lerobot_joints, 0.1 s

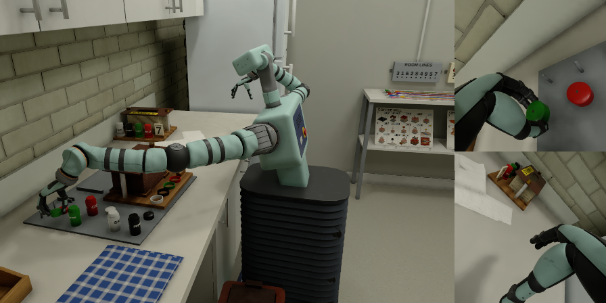R joints -30 83 88 134 137 -112 70, 327 -391 193, 0 0 -100, 100 0 0, 81, tips 13 -10 103, 18 89 104, 3 90 105. L joints 79 72 -45 33 89 -71 32, 654 638 51, 0 0 -100, -84 -55 0, 28, tips 13 -19 104, 20 -60 105, 5 -60 105. Torso joints 146. Base. Camera -150 1392 640, 28 -88 -38, -95 -30 -1
{"right_j1.pos": -30.1, "right_j2.pos": 82.8, "right_j3.pos": 88.0, "right_j4.pos": 133.5, "right_j5.pos": 137.1, "right_j6.pos": -111.6, "right_j7.pos": 69.8, "right_grip.pos": 100, "right_thumb_x.pos": 12.6, "right_thumb_y.pos": -10.4, "right_thumb_z.pos": 103.3, "right_index_x.pos": 17.8, "right_index_y.pos": 89.0, "right_index_z.pos": 104.3, "right_middle_x.pos": 3.4, "right_middle_y.pos": 89.6, "right_middle_z.pos": 105.3, "left_j1.pos": 79.4, "left_j2.pos": 71.5, "left_j3.pos": -44.8, "left_j4.pos": 32.8, "left_j5.pos": 89.4, "left_j6.pos": -71.3, "left_j7.pos": 32.4, "left_grip.pos": 35, "left_thumb_x.pos": 12.9, "left_thumb_y.pos": -19.0, "left_thumb_z.pos": 104.5, "left_index_x.pos": 20.2, "left_index_y.pos": -59.8, "left_index_z.pos": 105.2, "left_middle_x.pos": 4.9, "left_middle_y.pos": -60.2, "left_middle_z.pos": 105.1, "t1.pos": 145.9, "forward.pos": 0.0, "left.pos": 0.0, "turn_left.pos": 0.0}

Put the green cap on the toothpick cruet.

{"right_j1.pos": -30.1, "right_j2.pos": 82.7, "right_j3.pos": 88.0, "right_j4.pos": 133.5, "right_j5.pos": 137.1, "right_j6.pos": -111.5, "right_j7.pos": 69.8, "right_grip.pos": 100, "right_thumb_x.pos": 12.6, "right_thumb_y.pos": -10.3, "right_thumb_z.pos": 103.3, "right_index_x.pos": 17.8, "right_index_y.pos": 89.0, "right_index_z.pos": 104.3, "right_middle_x.pos": 3.4, "right_middle_y.pos": 89.6, "right_middle_z.pos": 105.3, "left_j1.pos": 80.3, "left_j2.pos": 75.7, "left_j3.pos": -46.3, "left_j4.pos": 41.1, "left_j5.pos": 87.5, "left_j6.pos": -78.5, "left_j7.pos": 47.9, "left_grip.pos": 16, "left_thumb_x.pos": 12.9, "left_thumb_y.pos": -26.0, "left_thumb_z.pos": 102.5, "left_index_x.pos": 19.2, "left_index_y.pos": -55.9, "left_index_z.pos": 104.1, "left_middle_x.pos": 4.9, "left_middle_y.pos": -56.2, "left_middle_z.pos": 104.1, "t1.pos": 146.0, "forward.pos": 0.0, "left.pos": 0.1, "turn_left.pos": 0.0}
